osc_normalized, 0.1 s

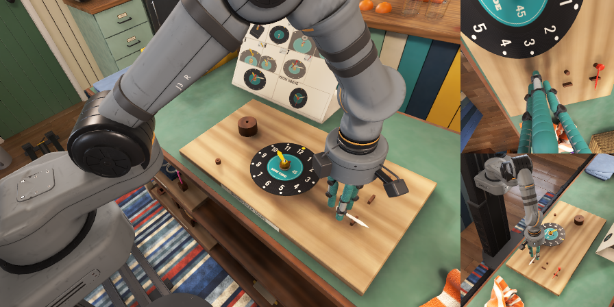R 515 -266 908, 0 0 -100, 86 51 0, 26. Base. Camera 152 -400 1452, 41 58 -70, 72 -68 -14

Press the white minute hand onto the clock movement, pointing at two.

[0.000, 0.000, 0.000, 0.000, 0.000, 0.000, 1.00, 0.000, 0.000, 0.000]
